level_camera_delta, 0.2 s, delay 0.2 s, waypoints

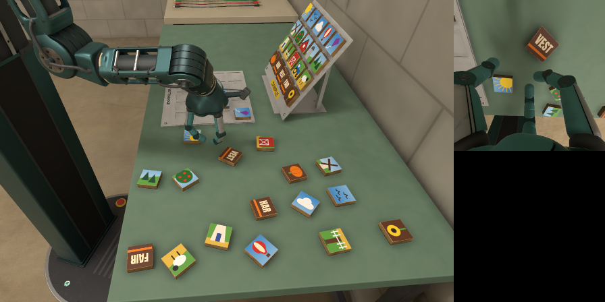R -38 497 570, 3 100 -1, -36 0 -93, 49, tips 0 -65 153, 15 8 151, -14 8 151. Base. Camera 1378, 1 69 72, 100 -1 0

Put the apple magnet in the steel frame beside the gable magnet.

R440510410502541502501t500500500i500500500m500500500 B500500500
